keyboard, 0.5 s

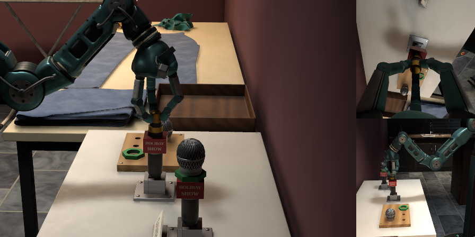R -46 419 1212, 2 100 -1, -96 2 29, 17, tips 0 -17 151, 15 9 151, -14 8 151. Base. Camera 605, 0 33 94, 100 -1 0

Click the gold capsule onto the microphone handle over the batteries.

> r2 z2 thumb 0 -30 19 index 38 21 31 middle -38 20 32
